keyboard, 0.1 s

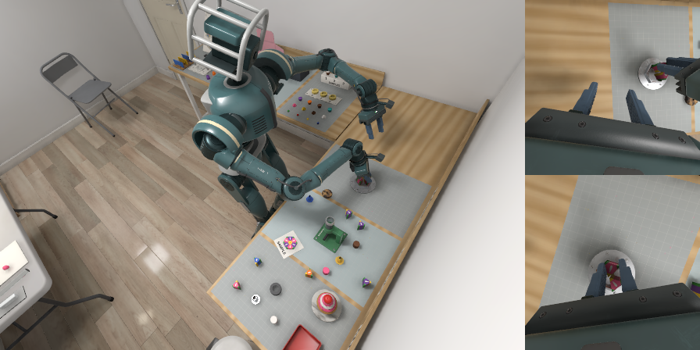R 324 957 651, 43 90 -9, -17 -2 -99, 23. L 381 865 822, 26 89 -37, -82 0 -58, 52. Base. Camera 1024, -12 79 59, 99 15 0

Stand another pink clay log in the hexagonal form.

R> f2 x5
